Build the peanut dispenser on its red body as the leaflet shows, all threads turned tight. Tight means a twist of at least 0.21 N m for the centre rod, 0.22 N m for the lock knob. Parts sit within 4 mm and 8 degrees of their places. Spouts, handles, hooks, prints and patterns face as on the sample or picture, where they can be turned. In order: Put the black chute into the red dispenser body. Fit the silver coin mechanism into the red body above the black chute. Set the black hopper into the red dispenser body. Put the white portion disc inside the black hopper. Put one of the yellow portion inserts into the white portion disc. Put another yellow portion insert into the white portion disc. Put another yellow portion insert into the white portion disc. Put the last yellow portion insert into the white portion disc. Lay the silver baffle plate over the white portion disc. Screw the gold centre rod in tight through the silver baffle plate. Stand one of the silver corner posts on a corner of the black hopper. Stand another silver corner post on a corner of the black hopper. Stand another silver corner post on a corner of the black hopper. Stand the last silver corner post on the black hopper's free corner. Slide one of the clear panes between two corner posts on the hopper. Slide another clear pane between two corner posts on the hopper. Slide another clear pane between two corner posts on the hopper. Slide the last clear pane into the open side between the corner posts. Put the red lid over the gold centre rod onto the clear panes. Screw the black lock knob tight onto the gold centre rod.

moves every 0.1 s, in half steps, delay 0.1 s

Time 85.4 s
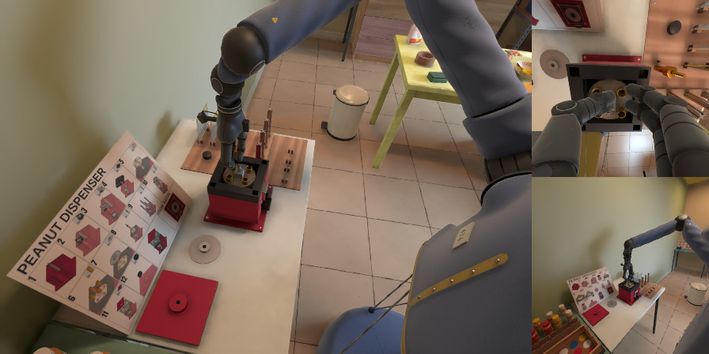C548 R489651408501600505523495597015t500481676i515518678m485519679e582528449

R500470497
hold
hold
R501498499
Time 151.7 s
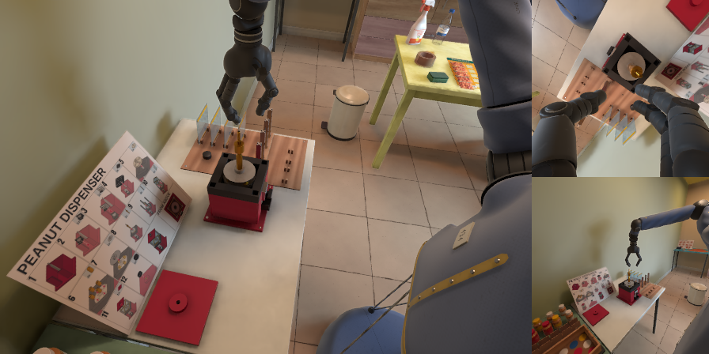C548 R499614415500600500409501459046t500465677i515534678m485534678e606510447

R514516532500430500500e515500508
R513524531503430500500e508510518
R511530526503430500500e500526533
R510534522500432500500e498534538
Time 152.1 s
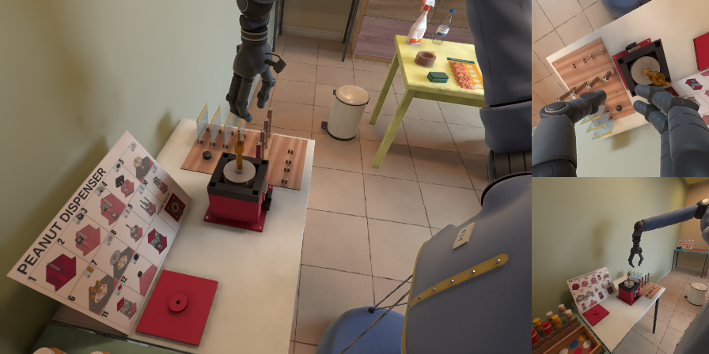C548 R502617423501600500442501419046t500465677i515534678m485534678e610509448

R509538519500432500500
R508540518500430500500e496528529
R508544512500430500500e490536534
R508548512500430500500e490534532
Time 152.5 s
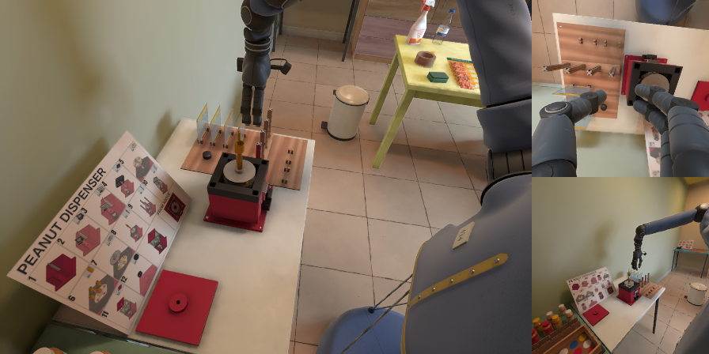C548 R504626428501600500490500401046t500465677i515534678m485534678e610515455

R506548514501430501500e489542536
R505548513501432501500e489540533
R506550511500432500500e491532524
R508548510500430500500e490542532
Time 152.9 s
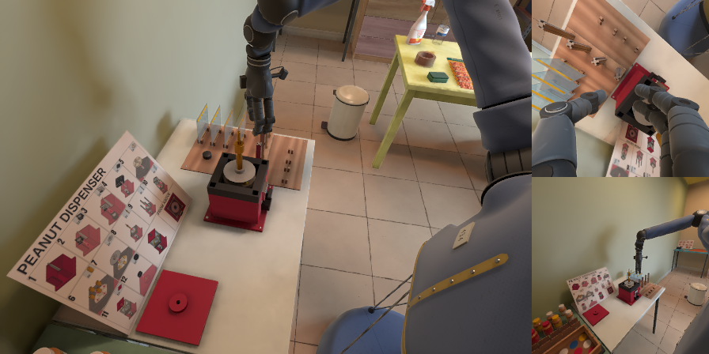C548 R505637431500600500540500408046t500465677i515534678m485534678e609522462

R506548511500436500500e490542532
R506548511500444500500e490532523
R503540506501462501500e489528517
R503528500501482501500e491530519
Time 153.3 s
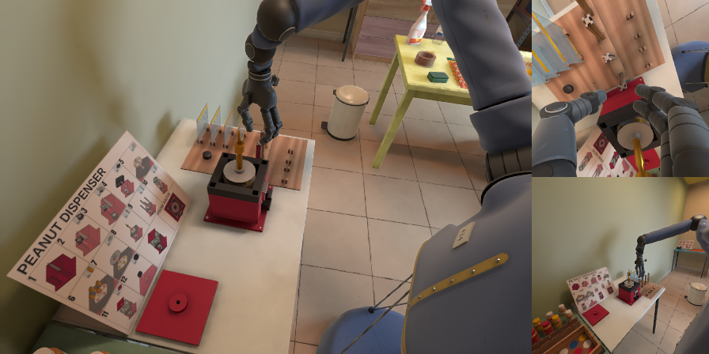C548 R507648434501600500578499437046t500465677i515534678m485534678e607529467

R503512497500494500500e495522514
hold
hold
hold
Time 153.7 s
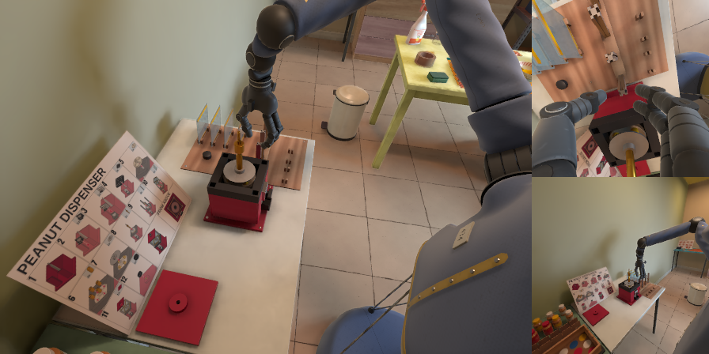C548 R507652435501600500583499444046t500465677i515534678m485534678e606533469

R501512499t500506500i500495500m500494500
R501530499
R500552497t500506500i500495500
R500566497t500506500i500495500m500494500e479552526
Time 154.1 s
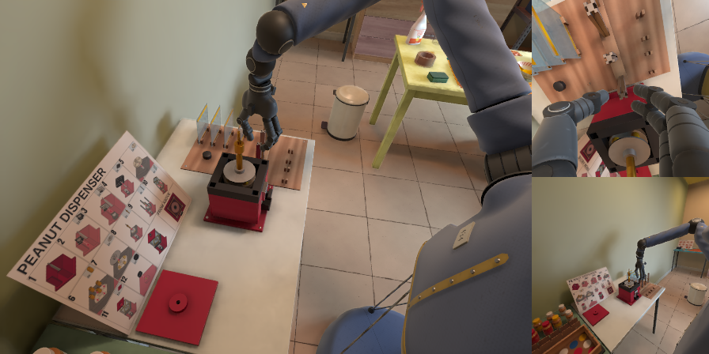C548 R507657435501600500583499444037t500470677i515530678m485529678e605534470

R503574497t500506500i500495500m500494500e479570535
R503572497t500506500i500495500e480564531
R501562496t500506500i500495500m500494500
R501550496t500506500i500495500m500494500
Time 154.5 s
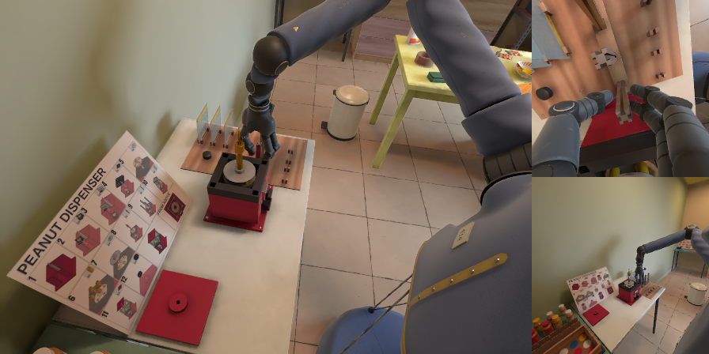C548 R507673435501600500583499444024t500477677i515524678m485523678e601546476

R503536497t500506500i500495500m500494500
R501524499t500506500i500495500m500494500
R501512499t500505500i500495500m500494500
Rt500505500i500495500m500494500
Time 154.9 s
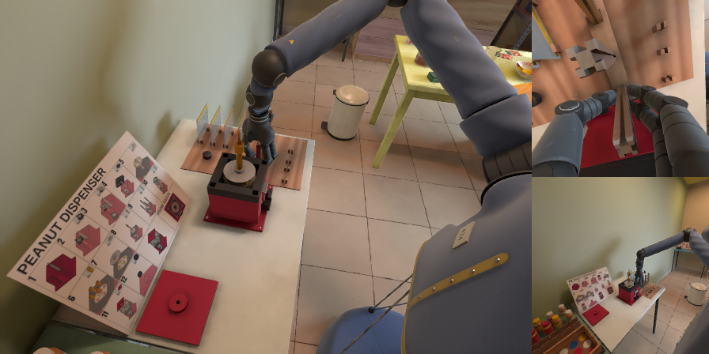C548 R507680434501600500583499444011t500484677i515519678m485517678e598551477

Rt500501500i500498500m500494500
Ri500500499m500494500
Ri500500499m500494499
Rt500506498i500496499m500498499
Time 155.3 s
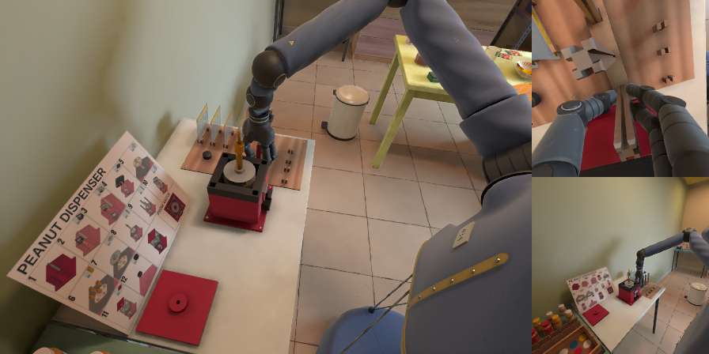C548 R507680434501600500583499444007t500485677i515518678m485510679e598552478

Rt500509496i500493498m500498498
Rt500509497
R500494497i500493498
R500478497t500506498i500492498
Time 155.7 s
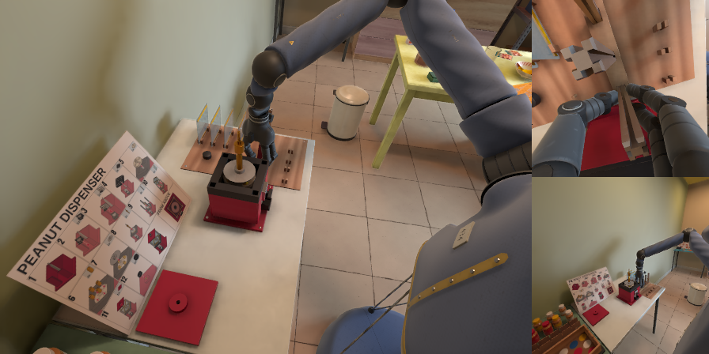C548 R507680434501600500583499444003t500487676i515518678m485509677e598552478

R500458497m500498499
R498438493i500491497e512470490
R492422488e511460483
R488404481t500507497e507454474
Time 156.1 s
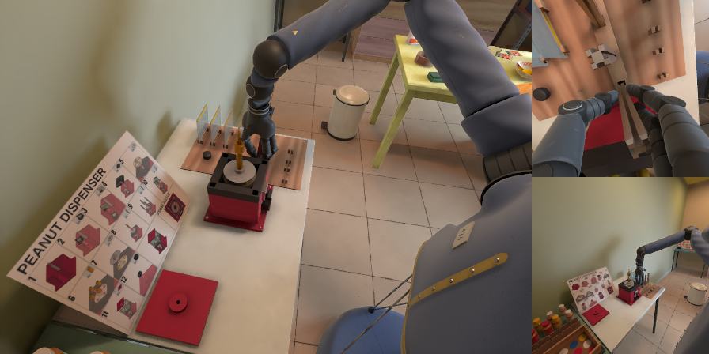C548 R507671434501600500583500444003t500488677i515518679m485509677e600548477

R485392475t500508497i500490496m500497499e506452470
R483388474i500489496e503450467
R483388474499500499500e501448463
R483388474e500450462
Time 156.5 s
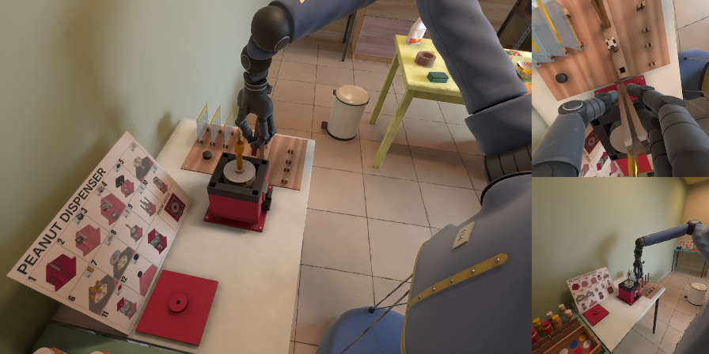C548 R503649429501600500583500444003t500488677i515518679m485508677e602536470

R482386473e499446453
R480390471499500499500e500426435
R479394467e495428428
R468402452e477446430
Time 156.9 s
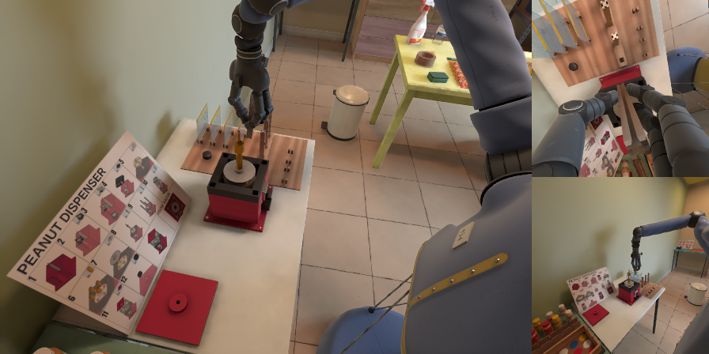C548 R498623423501600499583498444003t500488677i515518679m485508677e603519455

R455422437e458462430
R443452423500500497500e446460413
R436478412e437474415
R438508411e431502440
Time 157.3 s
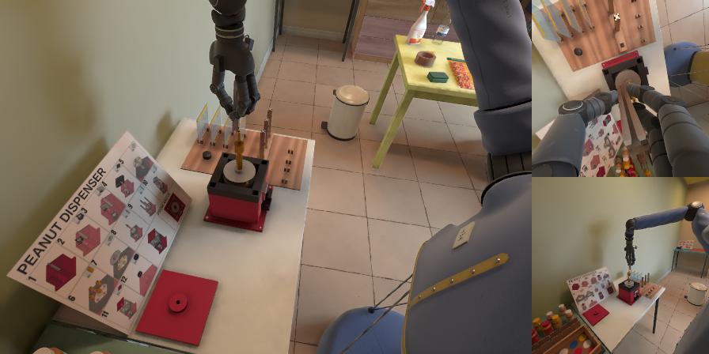C548 R488612410503600498583497444003t500488677i515518679m485508677e596511442

R442534418499500501500e428524464
R453564436497500500500e431540486
R467586453e437556507
R480592468e446566527
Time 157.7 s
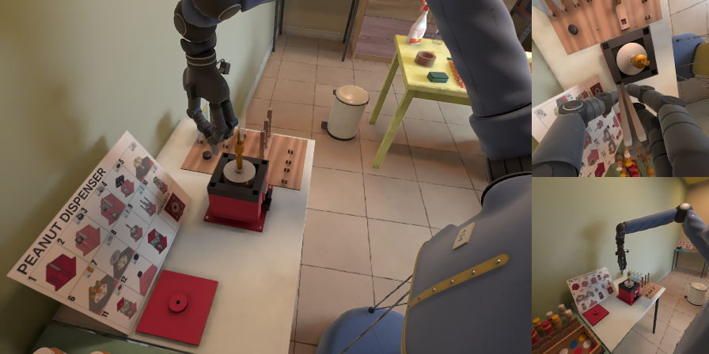C548 R477622395504600498583496444002t500488677i515518679m485508677e581514432

R488586478499500501500t500508496m500499500
R494564486
R498548493
R501534496
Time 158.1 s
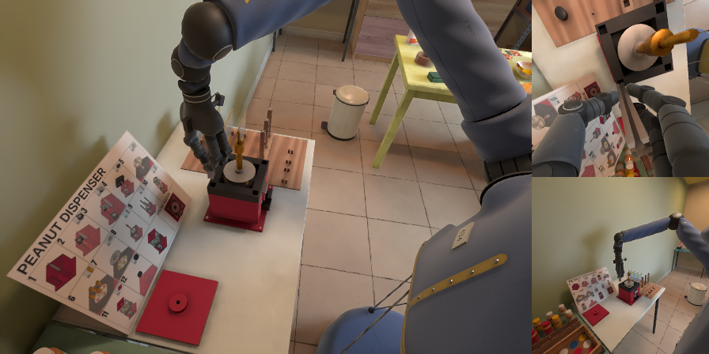C548 R474639391504600497583495444003t500488676i515518679m485509677e572525436

R500526497
R500514497
hold
hold
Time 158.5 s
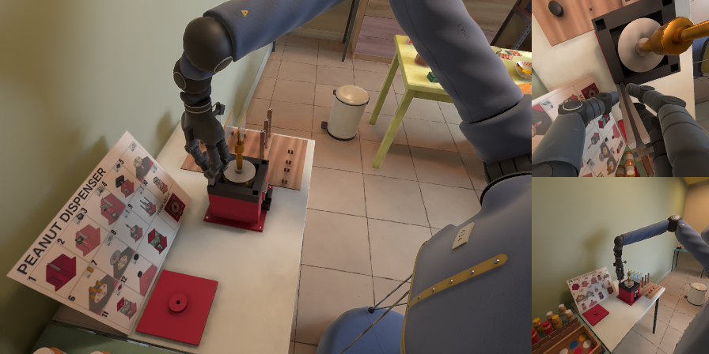C548 R474644390504600497583495444003t500488676i515518679m485509677e570529438

R503496497
hold
hold
hold
R499498499498502496500
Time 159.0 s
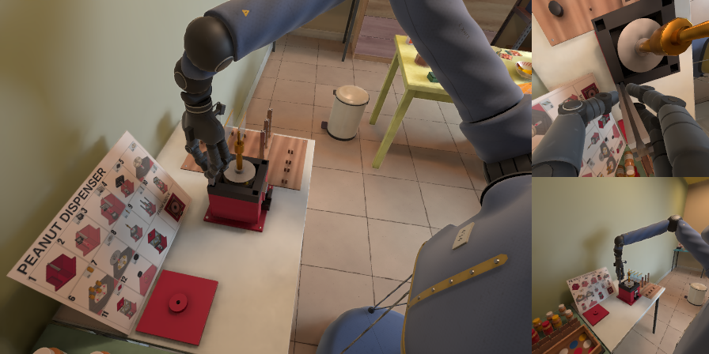C548 R474644390503600497583496444003t500488676i515518679m485509677e571529438

R497500500495504490500
R496504499497504489500
R499508499i500488495
R503508497
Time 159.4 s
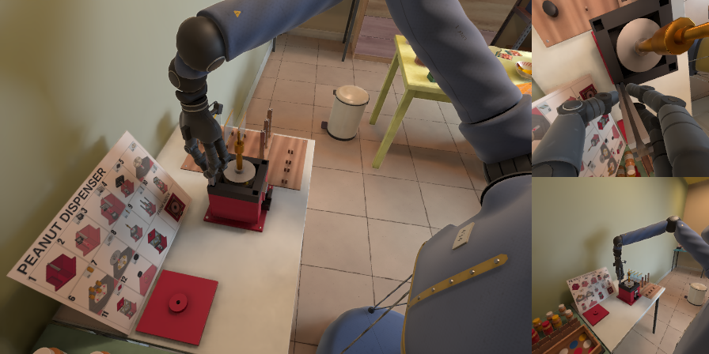C548 R474644391508599495581490443003t500488676i515518679m485509677e568530436

R503506497
R501508499
R500510497
R500508497
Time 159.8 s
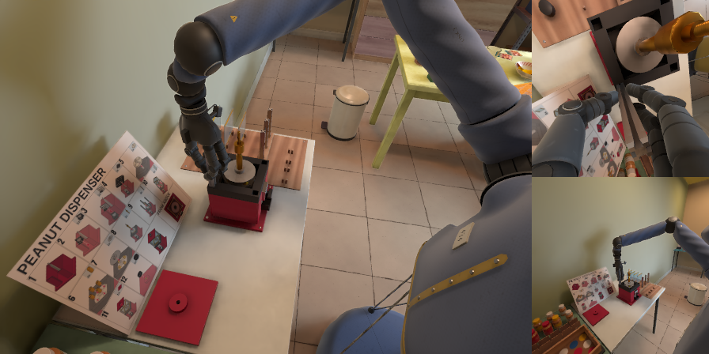C548 R474647391509599495581490442003t500488676i515517678m485508677e567531437

R501506496
R503506497
R501508499
R501508499
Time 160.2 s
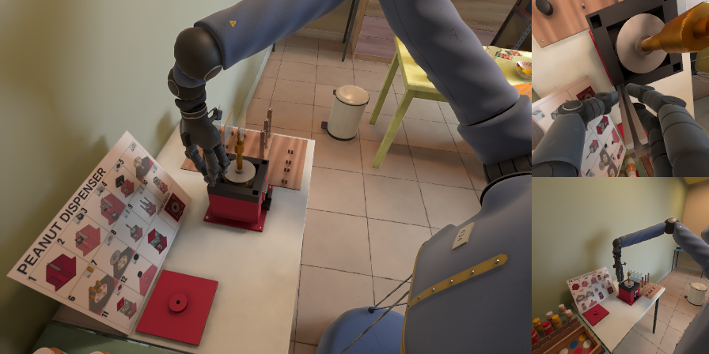C548 R474649391509599495581490442003t500488676i515517678m485508677e566533438

R501506499
R500504497
hold
hold
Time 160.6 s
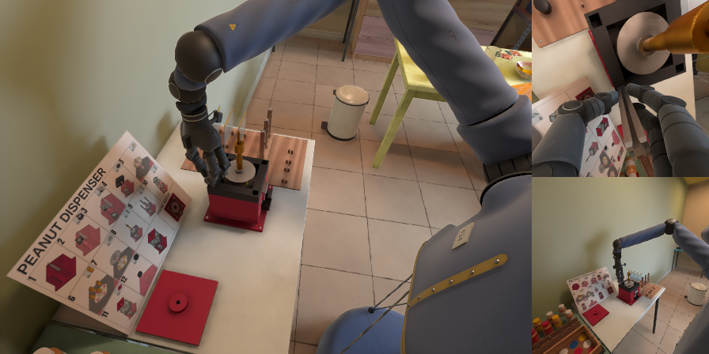C548 R474651391509599495581490442002t500488676i515517678m485508677e566534438

hold
R501498499500498500500t500504499i500494498m500499500
Rt500501500i500499500m500499500
R501496499500498500500t500498500i500501500m500502500
R501492496t500497500i500503500m500503500
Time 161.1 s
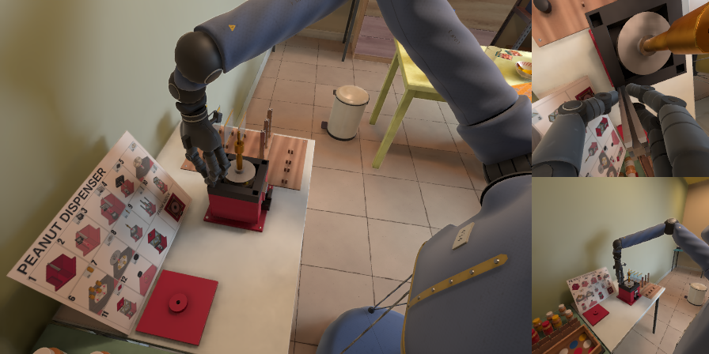C548 R474651391509599495581489443003t500487677i515518678m485508678e566534438

R501476496t500496500i500504500m500505500e502488491
R501458499t500491499i500508499m500512500e509478487
R503434497t500484500i500514500m500519501e513470482
R501418496500502500500t500483500i500514499m500520500e516464477
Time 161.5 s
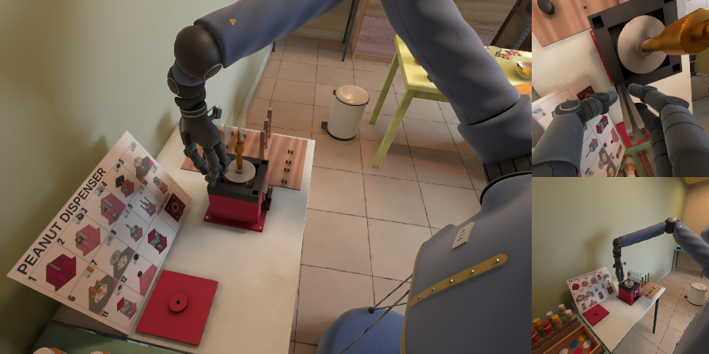C548 R474645391509599495582489443017t500480676i515524678m485516678e568529435

R500410497i500508500m500514500
R501410501i500502500
R509408511
R518408522501502501500t500499500
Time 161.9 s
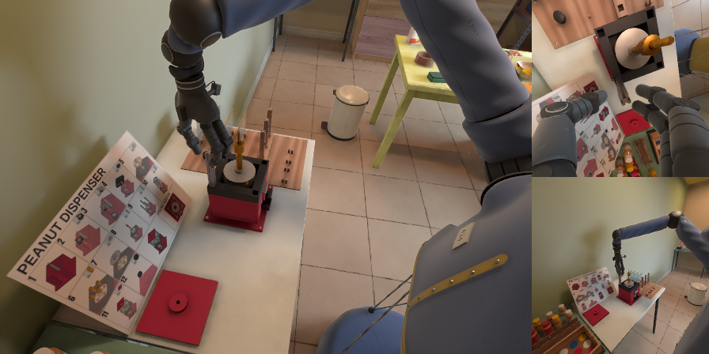C548 R474628391509599494581489443044t500466677i515534678m485532678e572522432

R530418544
R543436563503500503500e562452500
R550460578e573452507
R556476584503498503500e568470524
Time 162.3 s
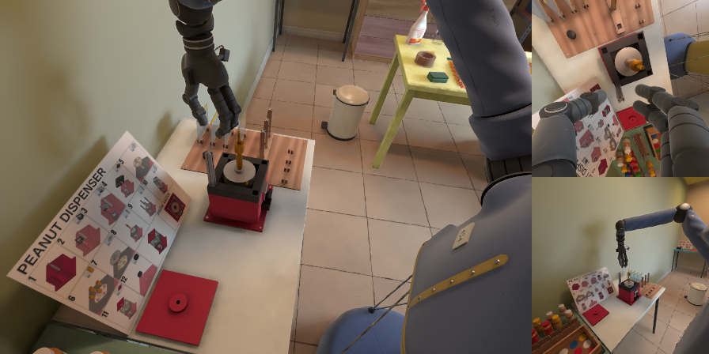C548 R481611403507600496581492442045t500465677i515534678m485533678e588509431

R555490588e560490544
R557502589503500503500e558500550
R556516587e553516564
R553530581503500503500e546528569
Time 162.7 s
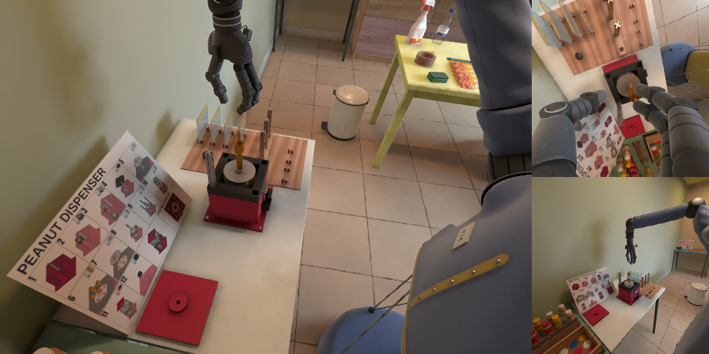C548 R491610420505600496582494442045t500465677i515534678m485533678e599508439

R547550573
R541566562504500501500
R535580554504498501500
R530588544503498503500
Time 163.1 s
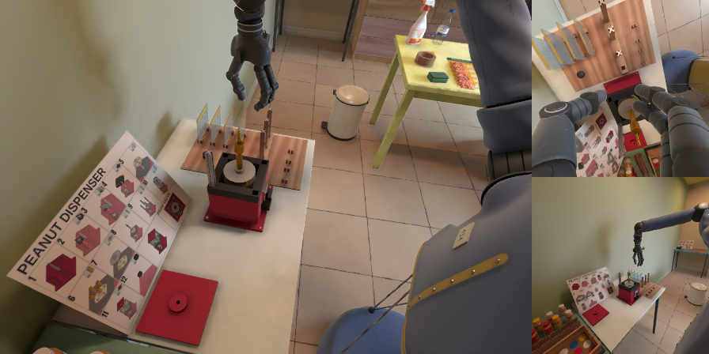C548 R503622438503600498582496443045t500465677i515534678m485533678e610516457

R529592540503500503500
R527590538503500503500e513562563
R524580533e510576569
R520568526501500501500e507572561
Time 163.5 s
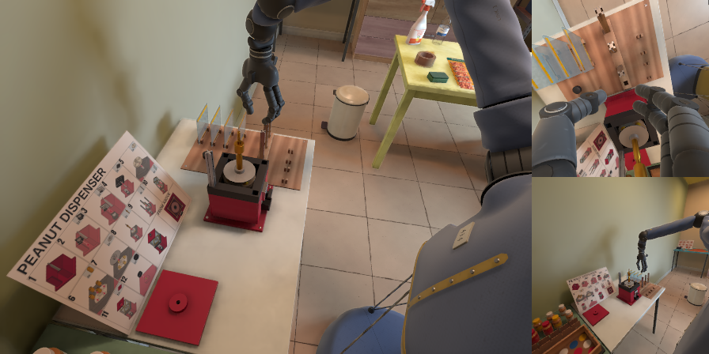C548 R508640446502600500582499443045t500465677i515534678m485533678e613525466

R510548512e503546535
R504528501501500501500e496522516
R503512497
hold
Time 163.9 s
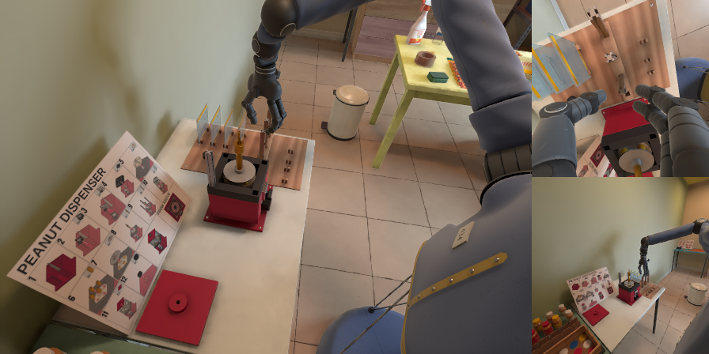C548 R510652450501600500582499443045t500465677i515534678m485533678e614535474

hold
hold
R500512497t500505500i500495500m500496500
R500530497
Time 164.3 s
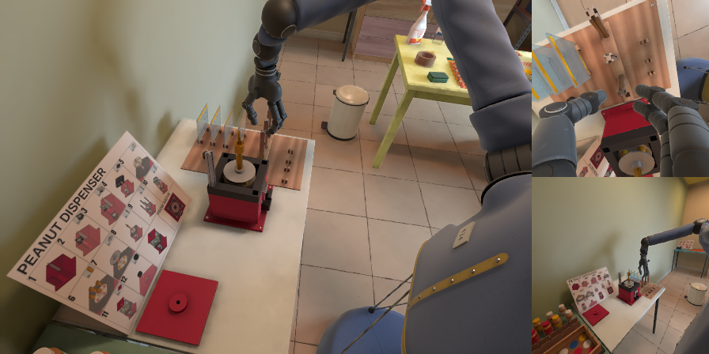C548 R511652451501600500582500443045t500465677i515534678m485533678e614535475

R500550497t500505500i500495500m500496500
R500564497t500505500i500495500m500496500e483552525
R500572497t500505500i500495500m500496500e482568535
R501572499t500505500i500495500m500496500
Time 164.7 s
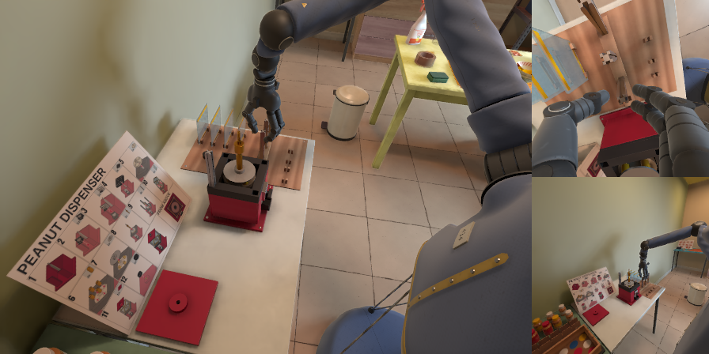C548 R510665450501600500582500443033t500472676i515527678m485528678e610545480

R501562499t500505500i500495500m500496500
R501552496t500505500i500495500m500496500
R501536496t500505500i500495500m500496500
R500524497t500505500i500495500m500496500
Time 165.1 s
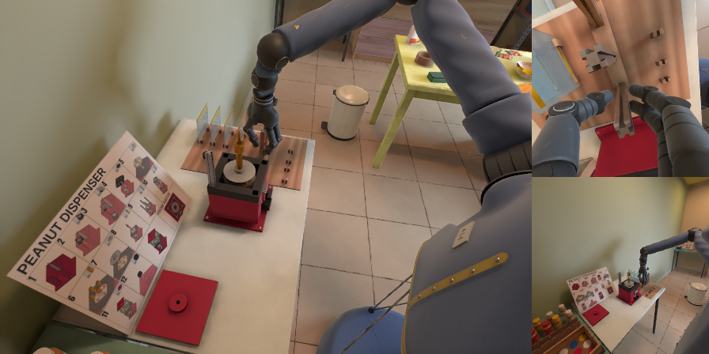C548 R510678450501600500582500443022t500478676i515522678m485524678e607553483

R500510497t500505500i500495500m500496500
R500500497500498500500t500505500i500495500m500496500
Rt500505500i500494500m500496500
Rt500502500i500498499m500496500
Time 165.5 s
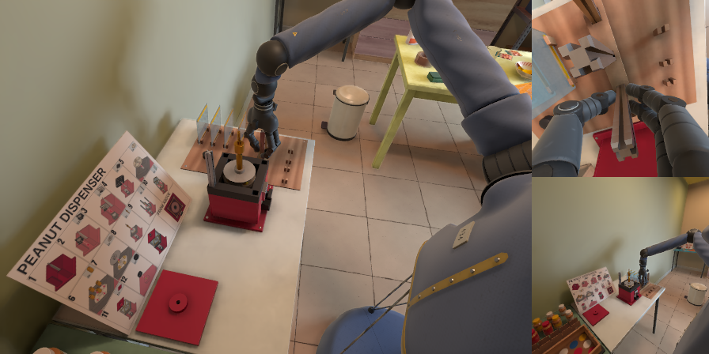C548 R510680450501600500583500444013t500483676i515517678m485520678e607554483

R501498499t500499500i500500499m500496500
Ri500500499m500496500
Rm500496501
Rm500496501
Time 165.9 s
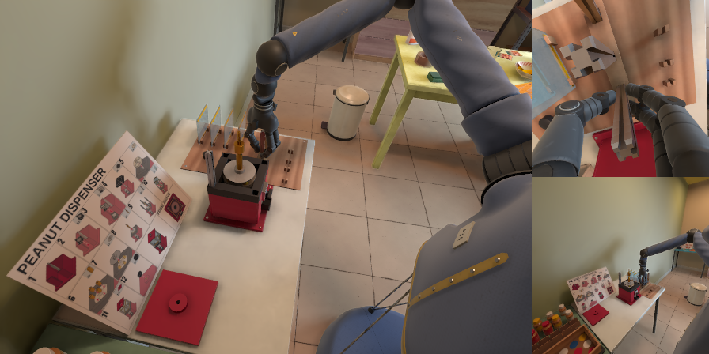C548 R510681450501600500583499444010t500483677i515517678m485515678e607554483

Rm500495500
Rm500494500
Rt500503499i500498499m500498499
Rt500506498i500496499m500497499
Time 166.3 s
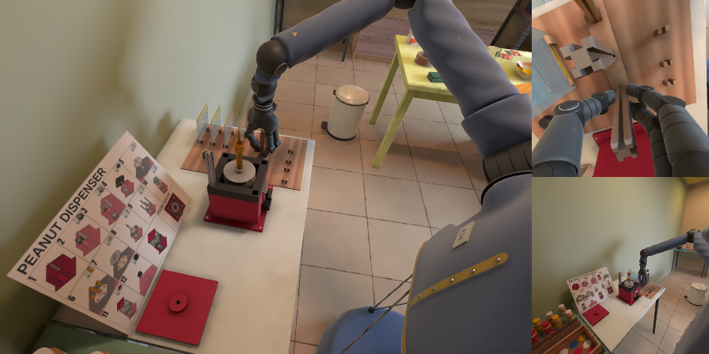C548 R510681450501600500583499444008t500482677i515517678m485510678e607554483

Rt500509497i500493498m500496498
Rt500508497m500496498
Rt500508497i500491497m500495498
R500494497
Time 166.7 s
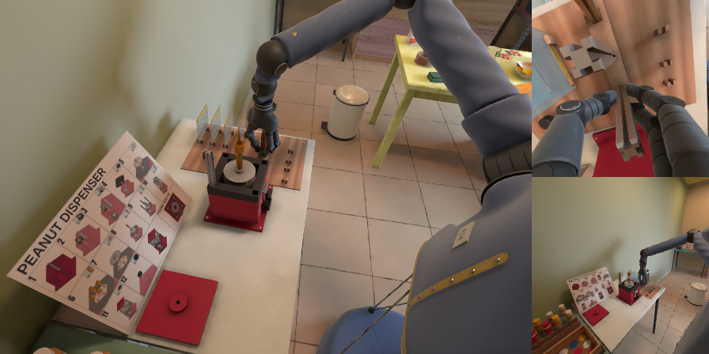C548 R510681450501600500583499444004t500486676i515516678m485507677e607554483

R500480497
R501462496
R501442490m500498499e514474491
R501428484e511466485
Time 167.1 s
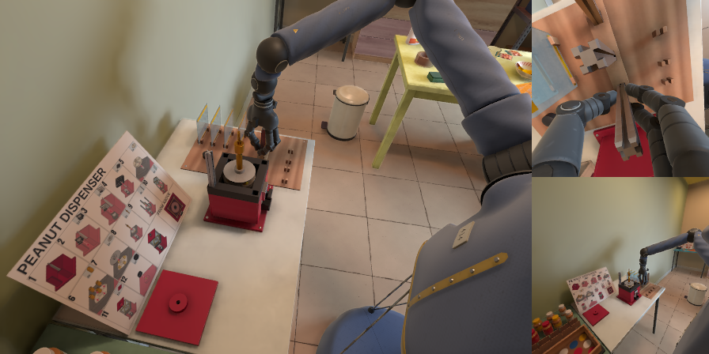C548 R510677450501600500583500444003t500486676i515516678m485506677e608552482

R497412473e509458481
R495402463499502499500e507454477
R497398459e506452473
R499394459e507452471
